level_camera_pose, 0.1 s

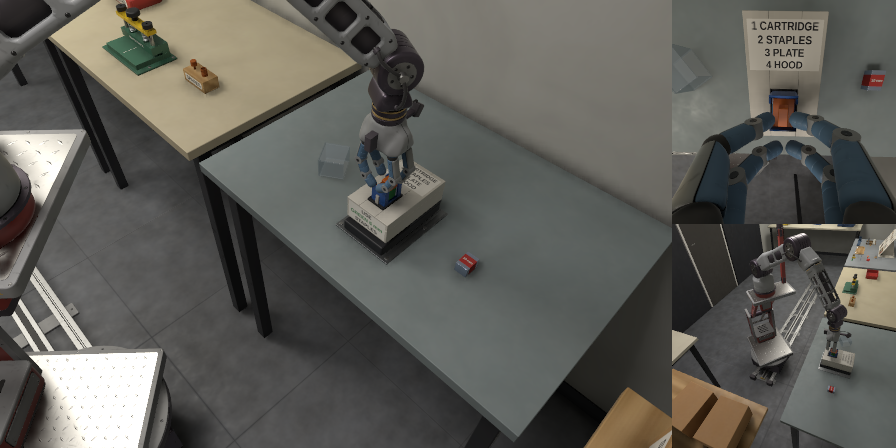R 90 674 713, 0 100 2, 72 1 -69, 15, tips 19 -17 146, 18 14 146, -18 9 145, -18 -10 145. Base. Camera 829, 0 75 66, 100 0 0
R523668428500600502572501431015t500500500i500500500m500500500r500500500 B500500500

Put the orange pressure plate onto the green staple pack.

R521662432498600506581505442037t500488501i500513501m500517501r500484501
